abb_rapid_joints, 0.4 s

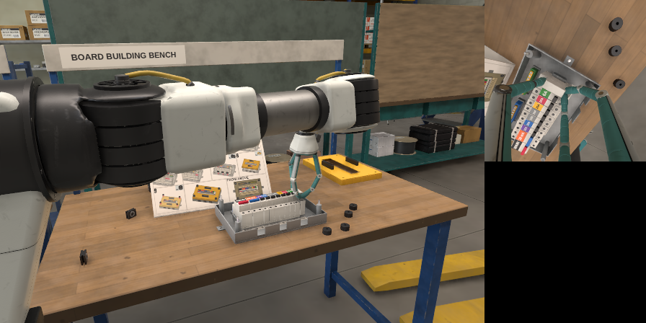R joints 96 83 -104 58 -83 80 -25, 455 -704 74, 5 1 -100, -100 0 -5, 29, tips 0 -51 201, 6 1 198, -5 1 198. Torso joints 379. Base. Camera -373 -204 497, 89 -33 -30, -35 -93 -3
MoveAbsJ [95.9,82.9,-104.5,58.1,-82.8,79.5,-25.3], vmax, fine, tool0;
g_MoveTo 28.7;
Set_thumb [0.0,-50.9,200.8];
Set_index [5.8,1.0,198.2];
Set_middle [-5.3,1.0,198.2];
Set_torso [379.2];
Set_base [0.0,0.0,0.0];

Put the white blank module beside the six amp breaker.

MoveAbsJ [95.1,82.8,-104.7,57.9,-82.2,78.5,-25.6], vmax, fine, tool0;
g_MoveTo 32.2;
Set_thumb [0.0,-19.6,197.2];
Set_index [-11.0,-21.6,185.8];
Set_middle [11.3,-21.7,185.7];
Set_base [0.0,-0.2,0.0];
